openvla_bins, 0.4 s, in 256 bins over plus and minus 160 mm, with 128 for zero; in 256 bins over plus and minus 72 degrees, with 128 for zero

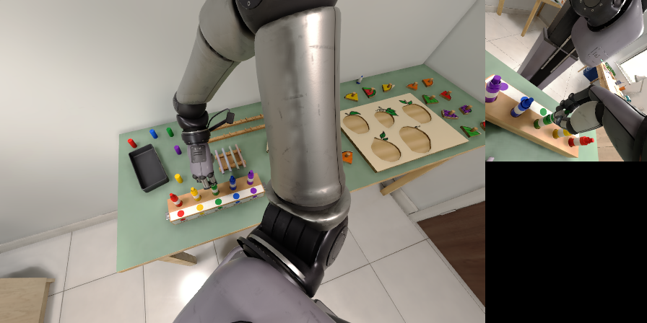R -83 48 498, 6 56 83, 10 82 -56, 5, tips 13 29 104, 20 46 106, 4 47 105, -8 36 47. Base. Head -48 58. Camera 579, 0 -52 -85

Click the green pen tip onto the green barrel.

129 130 132 128 128 128 0 128 128 128 128 128 128 128 128 128 128 128 128 128 128 128 128 128
